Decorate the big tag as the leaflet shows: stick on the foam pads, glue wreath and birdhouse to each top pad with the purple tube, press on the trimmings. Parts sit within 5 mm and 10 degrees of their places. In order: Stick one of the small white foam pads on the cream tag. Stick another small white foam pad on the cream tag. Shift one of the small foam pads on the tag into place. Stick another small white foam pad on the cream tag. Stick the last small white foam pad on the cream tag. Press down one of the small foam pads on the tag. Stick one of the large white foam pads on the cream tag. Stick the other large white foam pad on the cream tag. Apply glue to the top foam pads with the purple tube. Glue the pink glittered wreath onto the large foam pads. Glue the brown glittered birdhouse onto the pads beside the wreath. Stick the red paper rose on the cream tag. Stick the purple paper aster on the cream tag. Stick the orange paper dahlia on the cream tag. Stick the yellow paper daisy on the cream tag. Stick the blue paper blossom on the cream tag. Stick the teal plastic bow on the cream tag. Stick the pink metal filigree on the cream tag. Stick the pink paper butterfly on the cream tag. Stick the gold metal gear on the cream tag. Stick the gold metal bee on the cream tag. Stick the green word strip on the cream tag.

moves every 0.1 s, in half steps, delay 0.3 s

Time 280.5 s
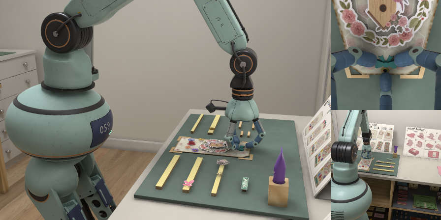C518 R551608494500600500571500570028t500478632i519510632m481511633e501476508

R502500502t500505501i496498501m504497500
R504498504i496498500
R506498503t500505500i495498500m505497500
R506500503t500504500i495498500m505498500
R506502503t500504500i495498500m505498500
R506500501t500504500i495497500m505497500
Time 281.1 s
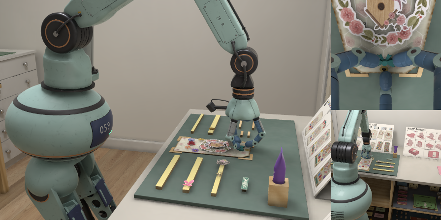C518 R552608495500600500571501570018t500484633i515508633m485508633e501476508

Rt500504500i495497500m505497500
Rt500505500i495497500m505497500
R500504500t500505500i495497500m505497500
R500508500t500505500i495497500m505497500
R500512500t500501499i498499499m502499499
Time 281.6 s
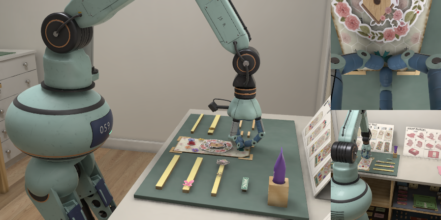C518 R553608495500600500571501570002t500490633i508505633m493504633e502476509

R500514500t500503497i495498496m505497496
Rt500505497i494497496m506497496
R498512500t500507496i490495494m509495494
Rt500509495i489494492m511494492
Rt500508495
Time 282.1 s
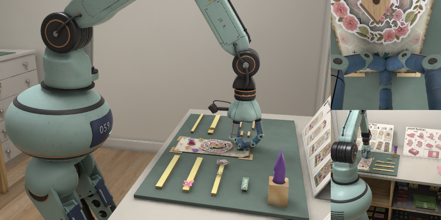C518 R553609495500600500571500570000t500492632i506503632m494504633e503477508

Ri490495494m510494493
hold
hold
R500512500
R500514500
hold
Ri490495494
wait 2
R498506500t500504497i493497495m507496495
R498498500t500493501i504503499m496502499
R498494500t500481501i516510501m484509500
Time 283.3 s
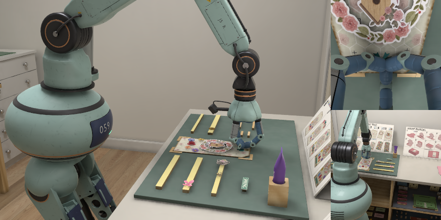C518 R553610495500600499571500570000t500493632i506503632m495503632e503477508

R500488500t500480502i520512501m480512500
R495480494500502500500t500484501
R490472485500506500500t500492501m491505501
R476468462500512500500
R460468440500518500500t500499499
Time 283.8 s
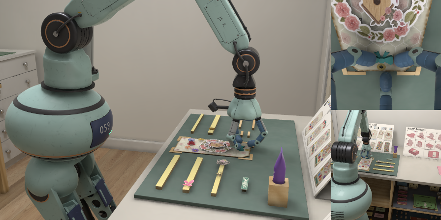C518 R553607495500600500572501570038t500473633i523513632m477513632e501475509

R448476425500524500500
R446486419500526500500
R448498423500524500500
R455506432500520500500
R467514453500514502500
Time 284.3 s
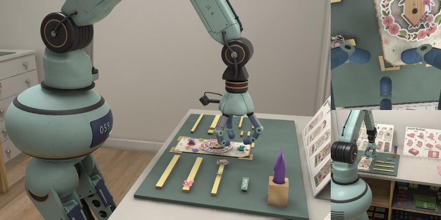C518 R540600476501600500584500554045t500469633i527515632m474515633e493468500

R482516476500508502500
R493510491
hold
hold
hold
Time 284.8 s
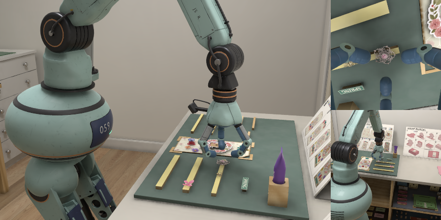C518 R534603468500600500589500546045t500469633i527515632m474515633e491469494

R500508500
R500516500
R500520500
R498520500
R498518500
R500514498
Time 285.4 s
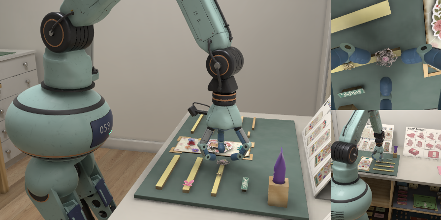C518 R534606468500600500589500546045t500469633i527515632m474515633e492471493

R500508500
R500504500
R500502500
R500502500
hold
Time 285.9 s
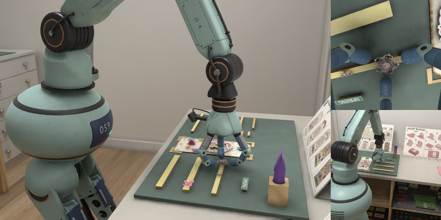C518 R534608468500600500589500546045t500469633i527515632m474515633e493473492

hold
Rt500503500i496498500m504497500
hold
Rt500506500i496498500m505498500
Rt500505500i496498500m505498500
Rt500504500i496498500m505498500
Rt500503500i496498500m504497500
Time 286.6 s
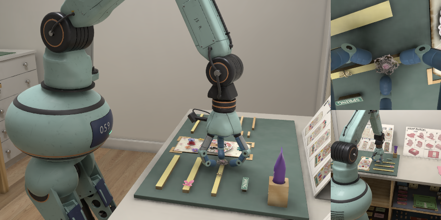C518 R534609468500600500589500546038t500472633i523514632m477513633e493473492

Rt500498500i496497500m504497500
Ri496497500m500500499
Ri496498500
Rt500502499i498499499m503498498
Rt500504499i498499498m505497498
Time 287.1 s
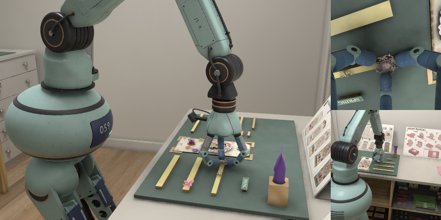C518 R534608467500600500589500546028t500475633i518510633m482511633e493473492

Rt500503499
Rm504498499
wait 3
R498500500
R500496502
R505486508
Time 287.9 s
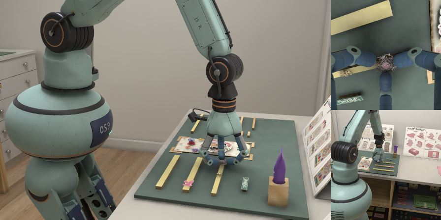C518 R534608467500600500589500546026t500477632i517510632m483510632e493473492

R512478517
R526478538
R540482560
R545494570
R545506566
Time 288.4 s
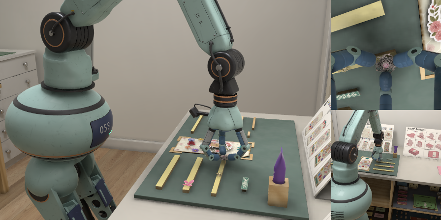C518 R537604472500600500589500546026t500477632i517509632m483510632e493470496

R530516543
R516518522
R507512509
hold
hold
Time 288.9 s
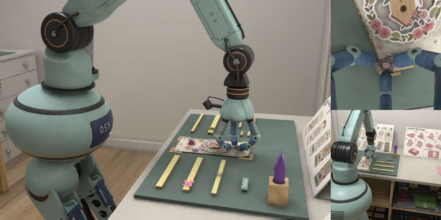C518 R547607486500600500589501546026t500477632i517509632m483510632e498473503

hold
R500504498
R500508498i498500500m503499498
R500510500
R500512500
R500510500
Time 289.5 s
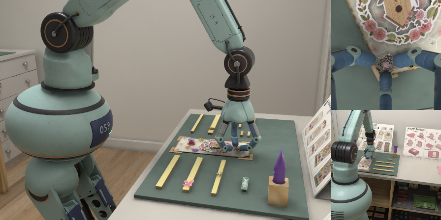C518 R547608486500600500589500546026t500477632i517509632m483510632e499474503

R500508500
hold
R498502500
hold
hold
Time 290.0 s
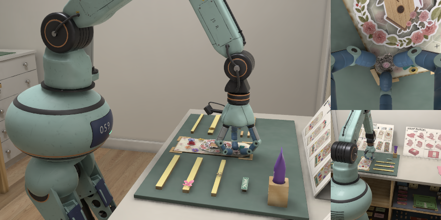C518 R547610486500600500589500546026t500477632i517509633m483510632e500476503

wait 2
Ri499500499m502499499
Ri500499500m500499500
Rt500498500i502501500m498501500
Rt500495500i504502500m496502500
Rm496503500
Rt500498500i504503500m496503500
hold
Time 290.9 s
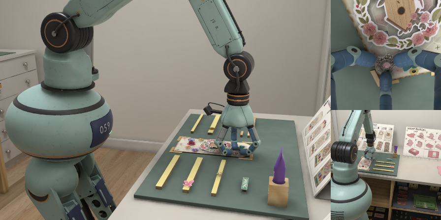C518 R546610486500600500589500546027t500476632i518510632m482510632e500476503

hold
hold
Rt500501501
hold
R500498500
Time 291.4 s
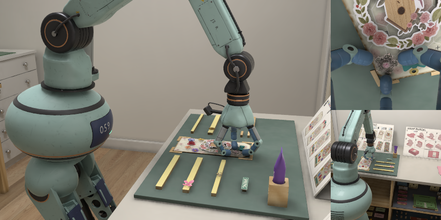C518 R546610486500600500589500546037t500474633i523513633m477513632e500476503

R500496500
R500492500
R500492500
R500492500
R500492500
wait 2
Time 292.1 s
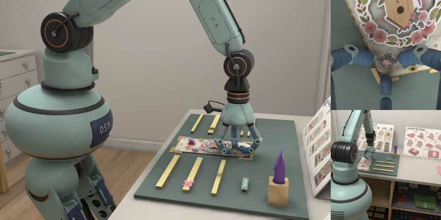C518 R546608486500600500589500546037t500474633i523513633m477513632e499474503

hold
R502500500t500505500i496498500m504498500
R502500502
R502502502t500504500i496497500m504498500
R502502502t500503500i496497500m504497500
R502500502t500503500i496497500m504497500
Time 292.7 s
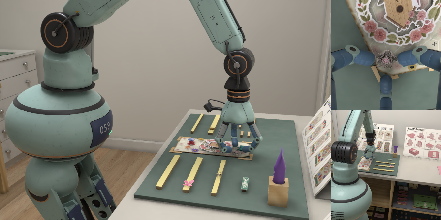C518 R547607486500600500589500546030t500477633i520512633m480512632e499474503

R502500502t500503500i496498500m504497500
R502500502t500504500i495498500m504498500
R502500502t500504500i495498500m504498500
R502500502t500504500i496498500m504498500
R502500502t500504500i496497500m504498500
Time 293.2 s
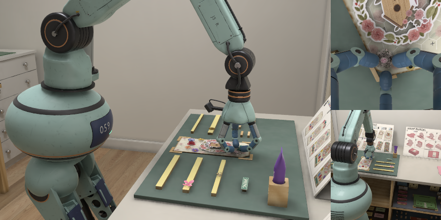C518 R547608487500600500589500546017t500483633i514508633m486508632e499474504

Rt500505500i496497500m504498500
R500502502t500505500i496497500m504497500
R500506502t500505500i495497500m504497500
R500508500t500505500i495498500m504497500
R500512500i498499500m502499500
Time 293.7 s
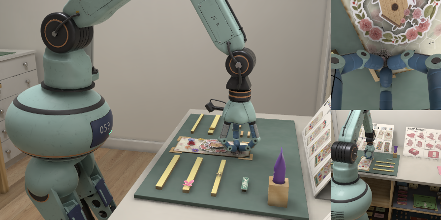C518 R548608487500600500589500546004t500489633i508505633m491505633e499475504

R500514500t500503498i496498497m504498497
R500516500t500505497i493495494m507496495
Rt500507496i489493492m510494493
Ri490494493
hold
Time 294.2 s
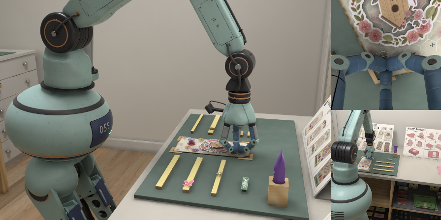C518 R548609487500600500589500546000t500493631i506504633m493504632e500476504

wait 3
R500504500t500504498i493495494m507496495
R500498500t500494501i503501498m497501499
R500494500t500484502i514508500m486508501
R500488498t500480503i517510501m483510501
R495480492
R486472483500496500500t500493500
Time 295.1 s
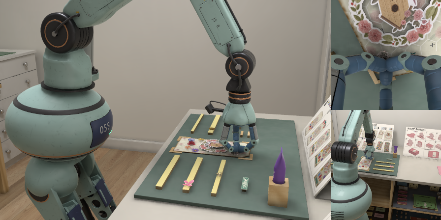C518 R548609487500600500589500546002t500491631i508504631m493504631e500475504

R468468461500492500500t500498499
R450470439500488500500t500500499
R438474424500486500500
R434482418500486500500
R432490418498486502500
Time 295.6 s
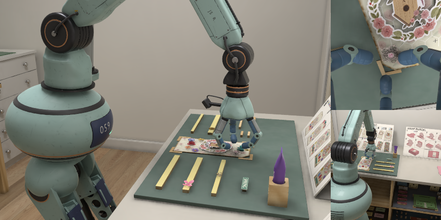C518 R543602481500600500587500549038t500473633i523514633m477514633e494469500

R431494416498484502500
R431500414500484500500
R431504416500486500500
R436510422498486502500
R445514433498488502500
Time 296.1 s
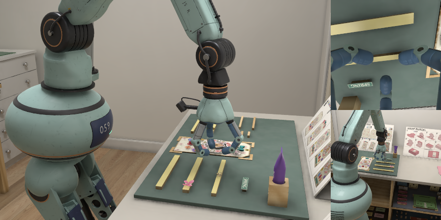C518 R524598459500600500579500561038t500473633i523514633m477514633e483465488

R461518454498492500500
R479516474498496500500
R491510489
hold
hold
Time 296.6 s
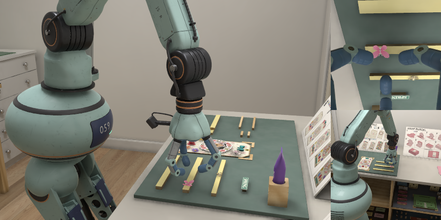C518 R510602441500600500572500569038t500473633i523514633m477514633e478467478

hold
R500508502500498500500
R498516504500496500500
R498520504
R498520502
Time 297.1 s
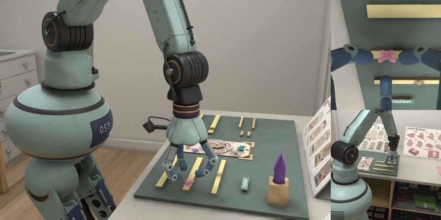C518 R509604441500600500571500570038t500473633i523514633m477514633e478468478

R498518500
R500514500
R500508500
R500504500
hold
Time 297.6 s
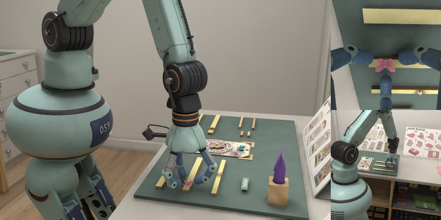C518 R509608441500600500571500571038t500473633i523514633m477514633e480471476

hold
Rt500506500i495497500m504497500
hold
Ri495497500m504497500
Rt500503500i495497500m505498500
Rt500503500i495497500m505498500
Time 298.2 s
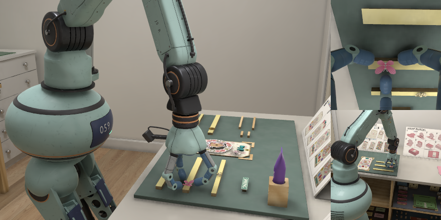C518 R509609441500600500571500571031t500477633i520512633m479512633e480471476

Rt500503500i495497500m505498500
Rt500504500i495497500m505497500
Rt500504499i499499499m500499499
Rt500500499i498499498m502499498
Rt500500499i497498498m503498498
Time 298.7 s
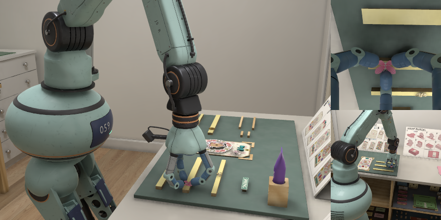C518 R509609441500600500571500571019t500482633i515508634m484509633e480471476

Ri497499499
hold
R500502500
Ri498500499
Rm503499498
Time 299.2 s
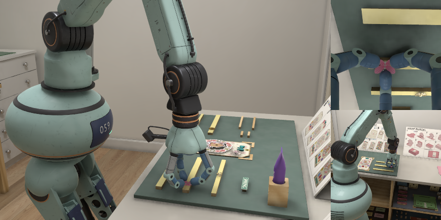C518 R509608441500600500571500571017t500482632i513507633m485508633e480471476

hold
R500500500
R500496502
R503486506i498499499
R509478513500498500500
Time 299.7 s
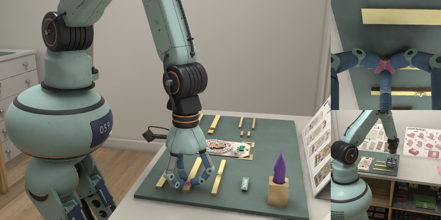C518 R509608441500600500571500571017t500482632i513507632m485508633e480471476

R524474536500492500500
R536474557500488500500
R547476572500484500500
R552484579502482500500
R554490583502482500500
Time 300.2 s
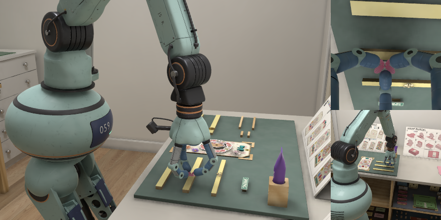C518 R515602451500600499566500575017t500482632i514507632m485508633e481466482

R554494583500484500500
R554496581500484500500
R554498583502482500500
R555502585502482500500
R554506583502482500500
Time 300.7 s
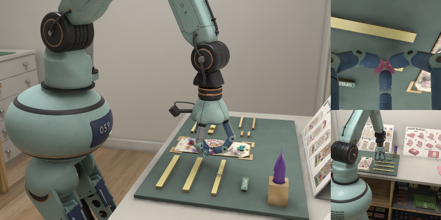C518 R530600473500600499553501585017t500482632i514507632m485508633e488464496

R552510581500482500500
R552512579500484500500
R548516574502484500500
R540522562502486498500
R526522540502492498500
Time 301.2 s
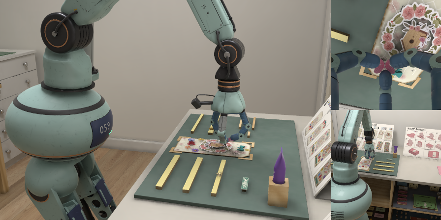C518 R543602493499600499539501592017t500482632i514507632m485508633e496468508

R514520521502496500500
R507510507500498500500
hold
R500500500500500498500
hold
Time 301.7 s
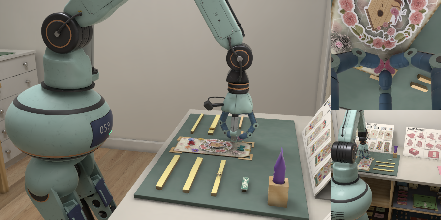C518 R550607503499600500532501595017t500482632i514507632m485508633e501473513

hold
R498506500
R498510502
R500512502
R500512502
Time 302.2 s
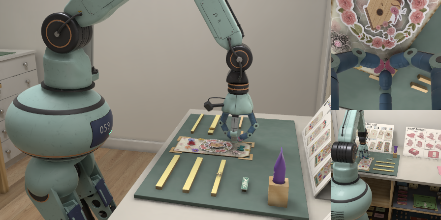C518 R550608503500600500532500595017t500482632i514507632m485508633e501473513

R500510500
R500508500
hold
R500502500
hold
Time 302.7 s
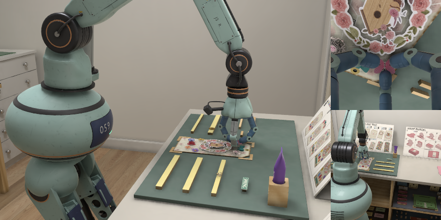C518 R550610503500600500532500595017t500482632i514507632m485508632e502475513

hold
Ri499500500m501500500
Ri499500500m501500500
Rt500498500i502501500m498501500
Rt500495500i504502500m496502500
hold
Rt500498500
Ri503502500m499501500
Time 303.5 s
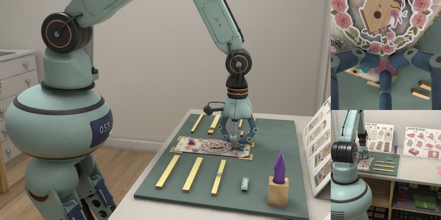C518 R550610503500600500532500595020t500480632i514507632m483509632e502475513

Ri502502500
hold
R500498500
R500496500i500501500
R500494500
R500492500
R500492500
